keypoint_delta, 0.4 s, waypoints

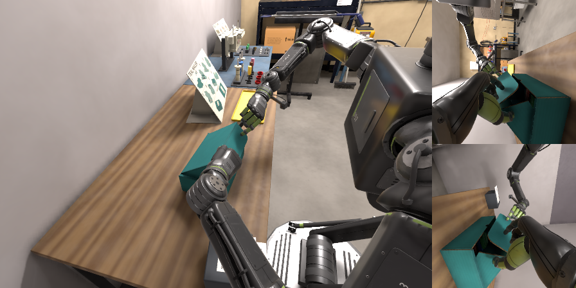R 74 440 615, -70 68 -21, 4 -25 -97, 40, tips 15 8 124, 14 83 125, 6 44 70, -10 41 62, -22 40 56. L -10 445 439, -33 64 69, -78 23 -58, 37, tips 14 -12 125, 15 -85 125, 6 -43 74, -10 -40 66, -21 -39 60. Base. Camera 592, -3 63 77, 100 5 0

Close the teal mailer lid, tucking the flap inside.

R504476491530526521495507515t500496500i501506500m500500504r500500502l500500502 L497502495507497508502498500t501497500i501499501m500500500r500500500l500500500 B500500500
